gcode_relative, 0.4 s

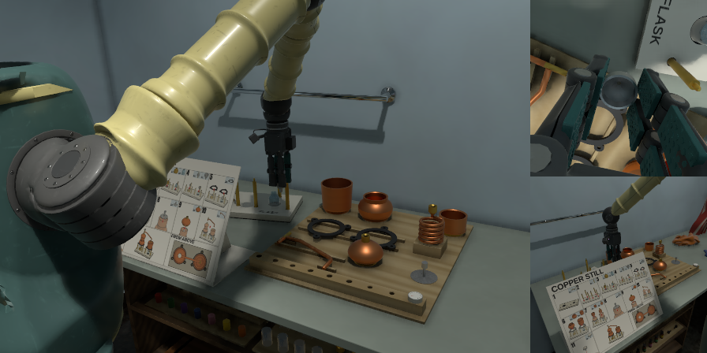R 779 -22 918, -1 -1 -100, 98 22 -1, 29. Camera -267 -781 1397, 74 58 -34, 60 -80 -6

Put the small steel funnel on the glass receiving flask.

G91 G1 X60.0 Y70.3 Z-9.4 A0.0 B0.3 C4.1 S0.1
